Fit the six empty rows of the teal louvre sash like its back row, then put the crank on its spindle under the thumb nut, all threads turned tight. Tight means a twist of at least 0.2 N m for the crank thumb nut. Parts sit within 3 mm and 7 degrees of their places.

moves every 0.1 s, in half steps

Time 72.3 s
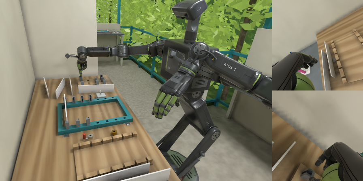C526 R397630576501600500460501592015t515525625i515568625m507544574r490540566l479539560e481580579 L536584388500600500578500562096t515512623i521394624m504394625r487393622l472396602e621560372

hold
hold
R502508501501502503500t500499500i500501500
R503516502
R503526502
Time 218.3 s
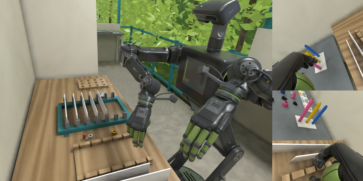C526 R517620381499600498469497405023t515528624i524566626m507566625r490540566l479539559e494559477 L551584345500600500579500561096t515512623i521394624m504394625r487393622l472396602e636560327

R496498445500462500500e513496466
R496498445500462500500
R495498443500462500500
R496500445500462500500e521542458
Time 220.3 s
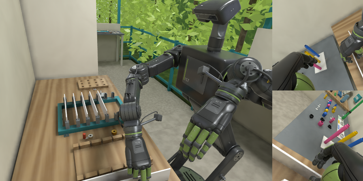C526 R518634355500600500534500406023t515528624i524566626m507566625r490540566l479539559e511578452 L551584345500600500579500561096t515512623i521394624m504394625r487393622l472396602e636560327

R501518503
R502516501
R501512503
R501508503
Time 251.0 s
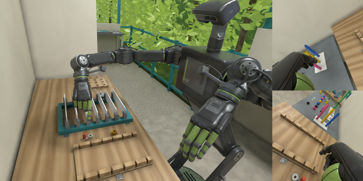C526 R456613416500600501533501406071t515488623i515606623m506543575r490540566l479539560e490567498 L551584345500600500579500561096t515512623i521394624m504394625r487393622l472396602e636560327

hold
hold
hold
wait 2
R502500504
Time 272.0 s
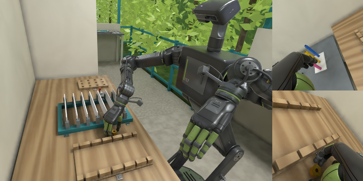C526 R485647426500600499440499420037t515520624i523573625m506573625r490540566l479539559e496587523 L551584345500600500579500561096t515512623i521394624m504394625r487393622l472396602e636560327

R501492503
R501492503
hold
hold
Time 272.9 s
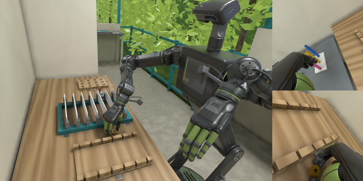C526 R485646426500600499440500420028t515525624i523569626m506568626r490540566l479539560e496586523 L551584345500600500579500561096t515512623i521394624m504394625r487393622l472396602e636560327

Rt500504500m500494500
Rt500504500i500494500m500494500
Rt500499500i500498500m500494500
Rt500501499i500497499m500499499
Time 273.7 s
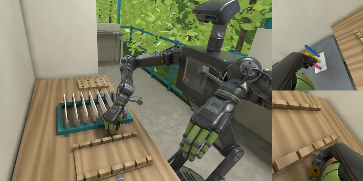C526 R485646426500600500440500420020t515528624i524564626m506562626r490540564l479539557e496586523 L551584345500600500579500561096t515512623i521394624m504394625r487393622l472396602e636560327

R502480501i499495499r500500497l500500498
R500460500l500500498
R500442500r500500497l500501498
R501424503l501501498
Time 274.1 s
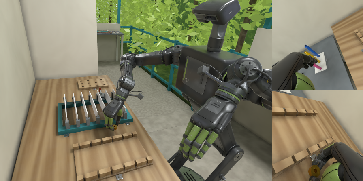C526 R485636426500600499440499420020t515528624i524564626m506562626r490540560l479540555e495583524 L551584345500600500579500561096t515512623i521394624m504394625r487393622l472396602e636560327

R498412506i499495498m500496498r500501498
R494420520r500501498l500501498e496452517
R487436537
R477456559
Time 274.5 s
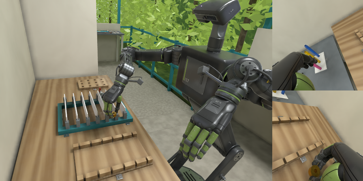C526 R482620432499600500440499420020t515527624i524563625m507562625r490541558l478541553e494573528 L551584345500600500579500561096t515512623i521394624m504394625r487393622l472396602e636560327

R469476578498498499500m500497499r499501499
R463490591
R461496597
R460498599500498500500
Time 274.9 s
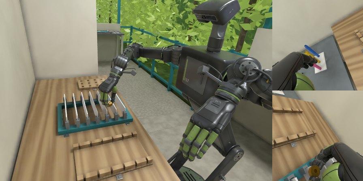C526 R474618452500600499441499419020t515527624i524563625m507562625r490542558l478541552e502571546 L551584345500600500579500561096t515512623i521394624m504394625r487393622l472396602e636560327

R459500600
R459498600500498500500e550482562
R457498599500498500500
R459498597500498500500
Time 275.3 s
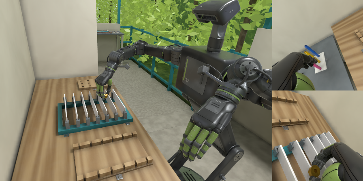C526 R464619473500600499442500418020t515527624i524563625m507562625r490542558l478541552e513568560 L551584345500600500579500561096t515512623i521394624m504394625r487393622l472396602e636560327

R460498599500498500500
R460498599500498500500
R459498600
R459498597500498500500
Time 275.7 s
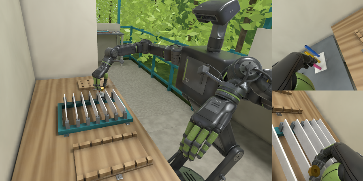C526 R455618495501600499443500418020t515527624i524563625m507562625r490542558l478541552e522566567 L551584345500600500579500561096t515512623i521394624m504394625r487393622l472396602e636560327

R461500597
R464508589501498503500
R467516577501498503500
R475524558
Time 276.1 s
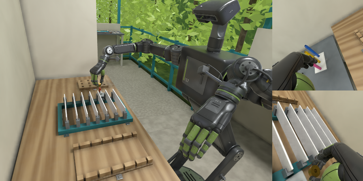C526 R447621513500600499444499417020t515527624i524563625m507562625r490542558l478541552e525566570 L551584345500600500579500561096t515512623i521394624m504394625r487393622l472396602e636560327

R484528538
R493526517
R498520506
R502512501
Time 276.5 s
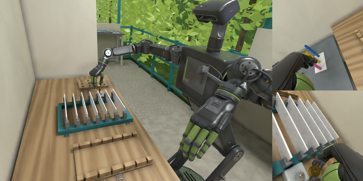C526 R445627517500600499444500417020t515527624i524563625m507562625r490542558l478541552e525567570 L551584345500600500579500561096t515512623i521394624m504394625r487393622l472396602e636560327

hold
hold
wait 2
R506502499
R510506499501500498500
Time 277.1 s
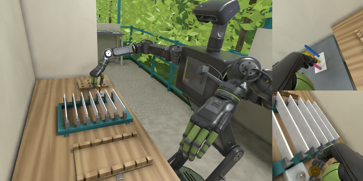C526 R446627516500600499444500417020t515527624i524563625m507562625r490542558l478541552e525567570 L551584345500600500579500561096t515512623i521394624m504394625r487393622l472396602e636560327

R514512500
R518516502501500498500
R515518503501500498500
R509514501
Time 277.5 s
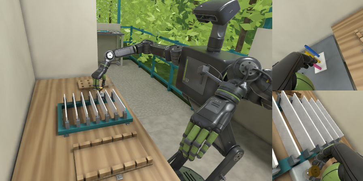C526 R449631517502600500444501417020t515527624i524563625m507562625r490542558l478541552e526567571 L551584345500600500579500561096t515512623i521394624m504394625r487393622l472396602e636560327

R503512499
R501512498
R501508498t502508498
R500504500
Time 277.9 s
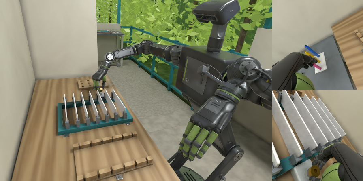C526 R449633517502600500444501417020t516527624i524563625m507562625r490542558l478541552e526568571 L551584345500600500579500561096t515512623i521394624m504394625r487393622l472396602e636560327

R500502500
hold
hold
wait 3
R503498499500516500500
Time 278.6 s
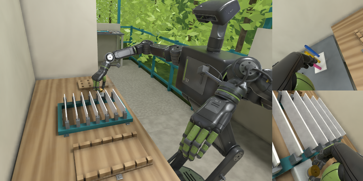C526 R449634517502600500444501417020t516527624i524564625m507562625r490542558l478541552e526568570 L551584345500600500579500561096t515512623i521394624m504394625r487393622l472396602e636560327

R502498501500532500500
R503498502500538500500
R503500502502538501500
R503500502502538501500
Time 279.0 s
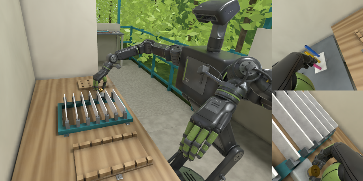C526 R449634517501600500425501434020t515528624i524564625m507562625r490542558l478541552e529567572 L551584345500600500579500561096t515512623i521394624m504394625r487393622l472396602e636560327

R503500502500538500500
R503500502500538500500
R503500502500536500500
R502500501500522500500
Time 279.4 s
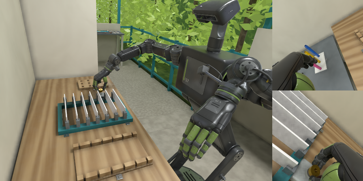C526 R449634517500600499410500457020t515528624i524564626m507562625r490542558l478541552e530566573 L551584345500600500579500561096t515512623i521394624m504394625r487393622l472396602e636560327

R502500501500508500500
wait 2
Rt501506499i499496499m499497499
Rt500502500i500499500m500499500
Rt500499500i500501500m500501500
Rt500497500i500503500m501503500
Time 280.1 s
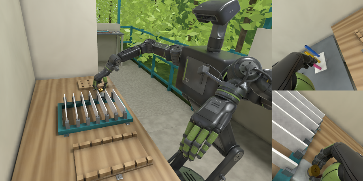C526 R449634517500600499408500461022t515527624i524565626m507564626r490542558l478541552e530566573 L551584345500600500579500561096t515512623i521394624m504394625r487393622l472396602e636560327

Rt500495500i500505500m500505500
hold
Rt500499500i500503500m500505500r500500501l500499501
R501498498r500499504
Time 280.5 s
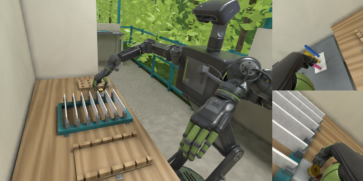C526 R449634517500600499408500461031t515523624i524570626m507569626r490542558l478541553e530566573 L551584345500600500579500561096t515512623i521394624m504394625r487393622l472396602e636560327

Rl501497503
Rt500499500l501498503
Rm499500500r500500502l501498503
Rr500500502l500500502
Rr500500502
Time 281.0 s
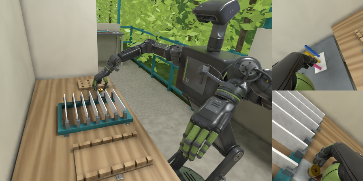C526 R449634517500600499408500461032t515523624i524570626m506570626r490541563l479538557e530566573 L551584345500600500579500561096t515512623i521394624m504394625r487393622l472396602e636560327

R504500498r500500502l500500502
R518502488r500500502
R532502481r500500502l501500502
R523502491
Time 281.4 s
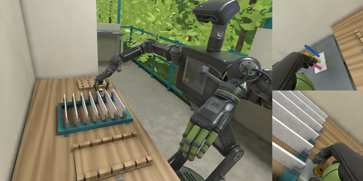C526 R453634515500600499408500460035t515523624i524570626m506575627r490541565l479538559e532566574 L551584345500600500579500561096t515512623i521394624m504394625r487393622l472396602e636560327

R509502508l500501501
R498502521m501494498
R488500528m500492498
R466500518m500490497
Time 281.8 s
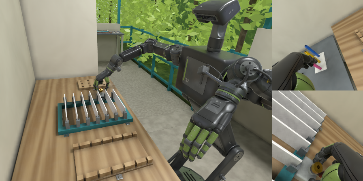C526 R451634518500600499408500460034t515523624i525572626m507572626r490541566l478539560e532565574 L551584345500600500579500561096t515512623i521394624m504394625r487393622l472396602e636560327

R447500500m499491497
R465500484t500501500m500498499
R498500474m500502501e487500494
R510498468m500503502e489496495
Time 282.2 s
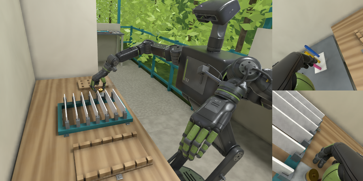C526 R446634516501600500408501461037t511517624i524571626m506568624r490541566l478539560e528567572 L551584345500600500580500561096t515512623i521394624m504394625r487393622l472396602e636560327

R512498465t505508500m500503501
R535500480t506511500
R558500503t505512499
R540500520t501503499
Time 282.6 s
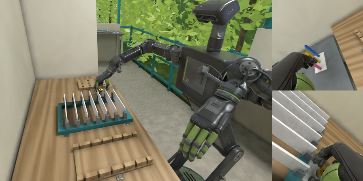C526 R454634513500600499408500460030t517527624i524571626m507573626r490541566l478539560e531566573 L551584345500600500579500561096t515512623i521394624m504394625r487393622l472396602e636560327

R505498525t499498500
R487500530m499495499
R479500534
R462502520m498491498
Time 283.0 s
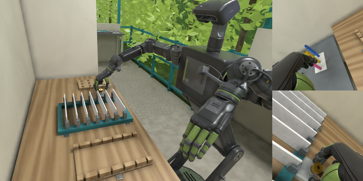C526 R451634518500600499408500460033t515524624i525572626m506572626r490541566l478539560e532565574 L551584345500600500579500561096t515512623i521394624m504394625r487393622l472396602e636560327

R447500500m499492498
R468500483t500499500m500499500
R498498474
R508498467t502506500m501502501
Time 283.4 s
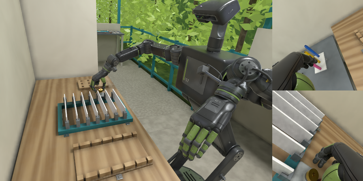C526 R446634516501600500408501461037t511517625i524571626m506569625r490541566l478539560e528567572 L551584345500600500579500561096t515512623i521394624m504394625r487393622l472396602e636560327

R510498463t505507499
R536498479t506510499m500501500
R559498501t504511499
R540500520t501503500
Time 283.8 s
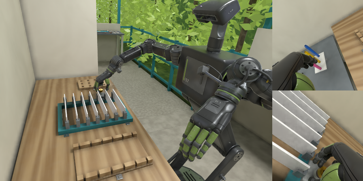C526 R454634513500600499408500460030t516526624i524571626m506573626r490541566l478539560e531566573 L551584345500600500579500561096t515512623i521394624m504394625r487393622l472396602e636560327

R502500526t499499500
R486502532t499497500
R481502535m499494499
R463502519m499492498
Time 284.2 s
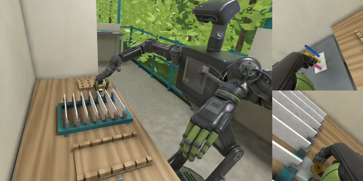C526 R451634518500600499408500460033t516524624i525572626m506572626r490541566l478539560e532565574 L551584345500600500579500561096t515512623i521394624m504394625r487393622l472396602e636560327

R447500500m499492498
R468500483m500498499
R498498474m500501500
R508498467t501506500m500503501
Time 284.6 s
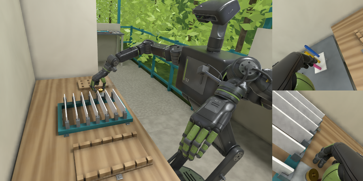C526 R446635516501600500408501461037t511517624i524571626m506569624r490541566l478539560e528567572 L551584345500600500579500561096t515512623i521394624m504394625r487393622l472396602e636560327

R510498463t504508500m500502501
R536498479t506510500
R559498501t505512499
R540500520t502504500
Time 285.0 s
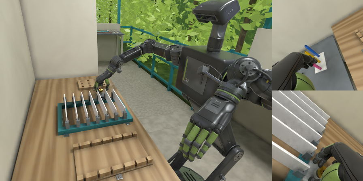C526 R454634513500600499408500460030t516526624i524571626m506573626r490541566l478539560e531566573 L551584345500600500579500561096t515512623i521394624m504394625r487393622l472396602e636560327

R503500524t499499500
R486502532t499497500
R481502535t499497500m499494499
R463502519m499492498
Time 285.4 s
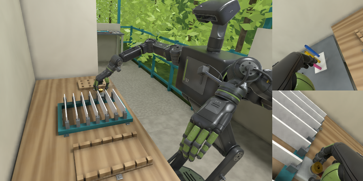C526 R451635518500600499408500460033t515524624i525572626m506572626r490541566l478539560e532565574 L551584345500600500579500561096t515512623i521394624m504394625r487393622l472396602e636560327

R447500500m499492498
R466498482m500498499
R498498474m500501501
R508498467t502506500
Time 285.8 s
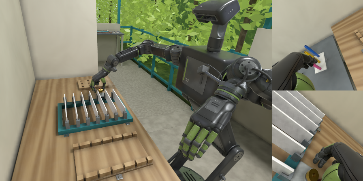C526 R446635516501600500408501461037t511517625i524571626m506569625r490541566l478539560e528567572 L551584345500600500579500561096t515512623i521394624m504394625r487393622l472396602e636560327

R512498465t505508499m500502500
R536498479t506511499m500501500
R559500501t505512499
R540500520t501503500
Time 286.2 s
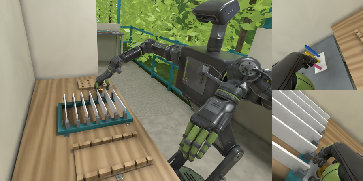C526 R454635513500600499408500460030t517527624i524571626m506573626r490541566l478539560e531566573 L551584345500600500579500561096t515512623i521394624m504394625r487393622l472396602e636560327

R502498526t499498500
R486500532
R481502535m499494498
R463502519m499492497
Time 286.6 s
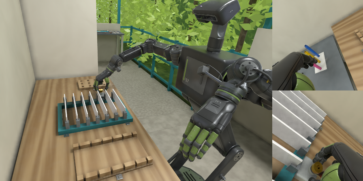C526 R451635518500600499408500460033t515524624i525572626m506572626r490541566l478539560e532565574 L551584345500600500579500561096t515512623i521394624m504394625r487393622l472396602e636560327

R447500500m499492497
R466500482m500498499e468508483
R498498477t500501500m500501501e489496495
R521498487t502506500
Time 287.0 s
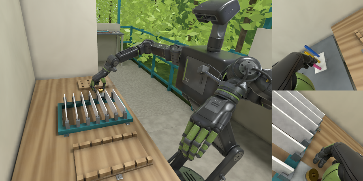C526 R446635516501600500408500461036t511518624i524571626m506569625r490541566l478539560e527567571 L551584345500600500580500561096t515512623i521394624m504394625r487393622l472396602e636560327

R526498501t505507500m500502501
R518498505t505507500
Rt501502500
Rt500499500
Rt499498500
